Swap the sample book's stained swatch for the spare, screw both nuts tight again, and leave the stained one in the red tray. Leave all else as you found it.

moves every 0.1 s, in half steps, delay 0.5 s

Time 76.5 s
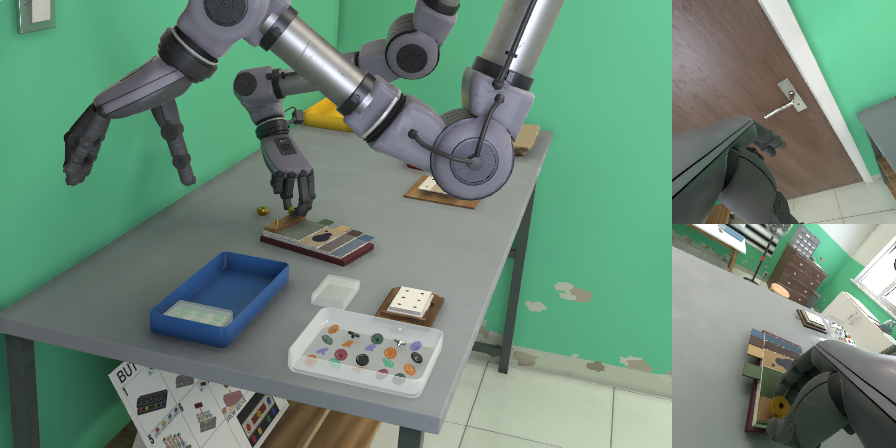C521 R488644649501600501542501409030t515525624i523570625m505570625r488542557l472540552e544563644 L447577484500600500600500499096t515512623i526395624m505394625r484394622l460398603e540568493

R502500496499612502500
R500502496499608502500
R500500496501606503500
R501500498503600504500
R498500499503598504500
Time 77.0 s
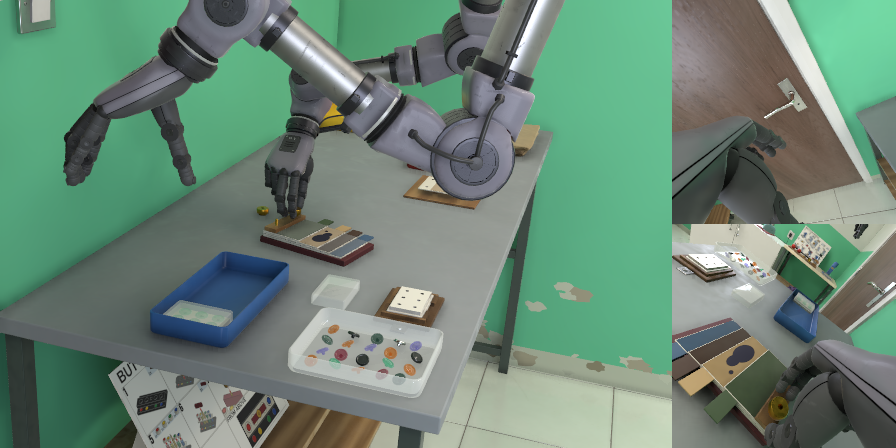C521 R489644649501600501446501416035t515522624i523572625m505572625r489540565l473538559e572561652 L447577484500600500600500499096t515512623i526395624m505394625r484394622l460398603e540568493

R499500497502596501500
R499500497502594501500
R499500497504600500500
R498502499504606500500
R496502498503608499500
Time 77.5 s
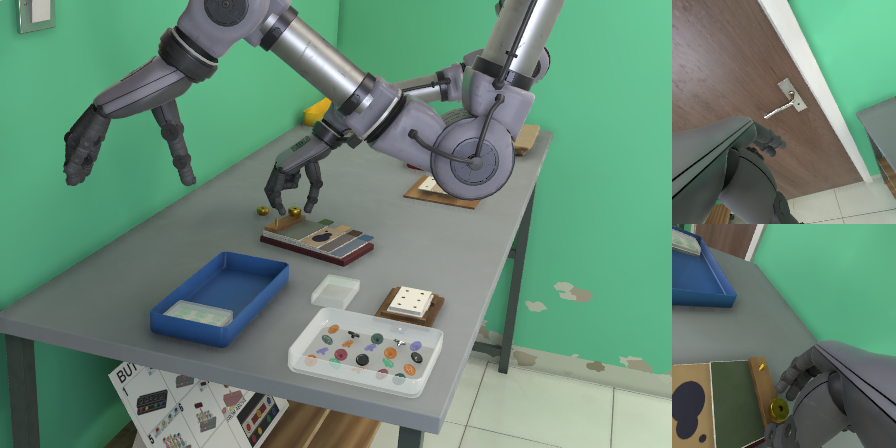C521 R489644649501600499400501496035t515522624i523572625m505572625r489540566l473538559e586566635 L447577484500600500600500499096t515512623i526395624m505394625r484394622l460398603e540568493

R497500501503610499500
R498500499503610499500
R498500499504612497500
R500500500502612496500
R499498502502608496500
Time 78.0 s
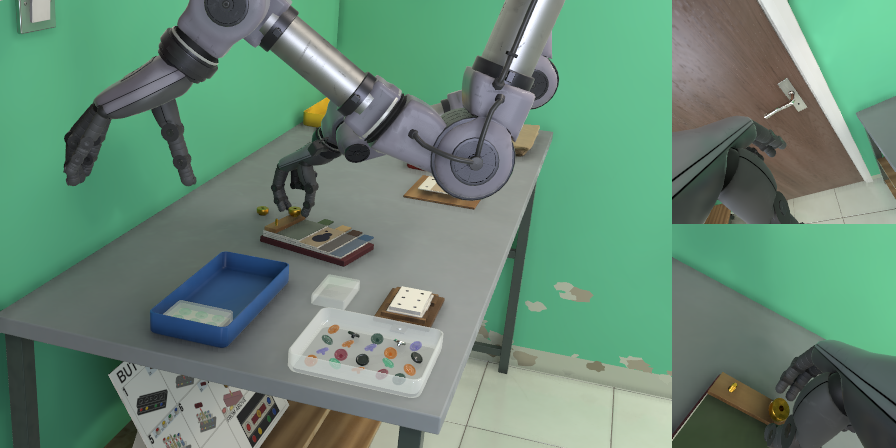C521 R488644649500600498435501576035t515522624i523572625m505572625r489540566l473538559e580571616 L447577484500600500600500499096t515512623i526395624m505394625r484394622l460398603e540569493

R500498500502610496500
R500498500500610496500
R502498501499610497500
R501498503499612497500
R500498500499590497500
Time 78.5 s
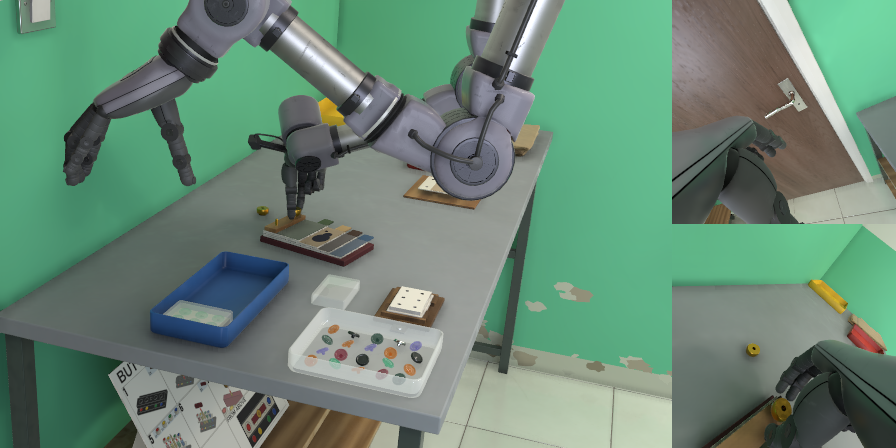C521 R488644649499600499529501596035t515522624i523572625m505572625r489540566l473538559e556571610 L447577484500600500600500499096t515512623i526395624m505394625r484394622l460398603e540569493

R500498500499548497500
hold
hold
R500498500499500497500
hold
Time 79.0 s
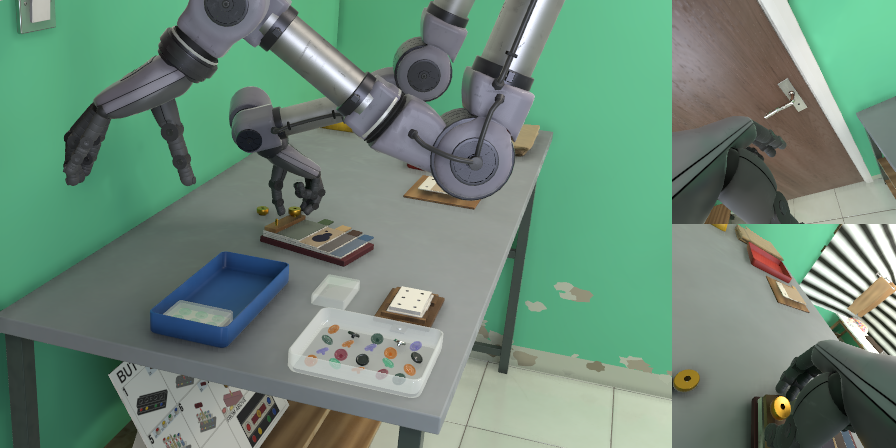C521 R488644649499600500596501528035t515522624i523572625m505572625r489540566l473538559e535566619 L447577484500600500600500499096t515512623i526395624m505394625r484394622l460398603e540569493

R500500500
hold
Rt500503500i500497500m500497500
R500502500499500502500t500505500i500495500m500495500
R500504500m500495500
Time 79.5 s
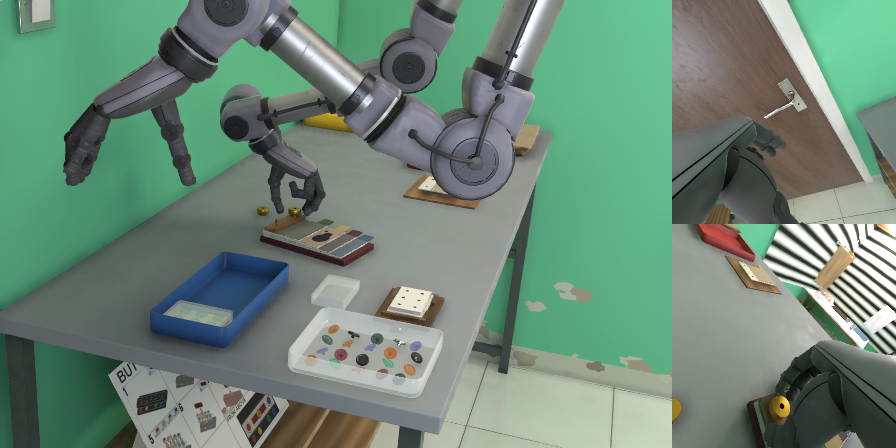C521 R488644649500600500599500516035t515522624i523572625m505572625r489540566l473538559e533565620 L447577484500600500600500499096t515512623i526395624m505394625r484394622l460398603e540568493

Rt500504500i500495500m500495500
Rt500504500i500495500m500495500
R500500500t500504500i500495500m500495500
Rt500504500i500500499m500499500
Rt500501500i500501500
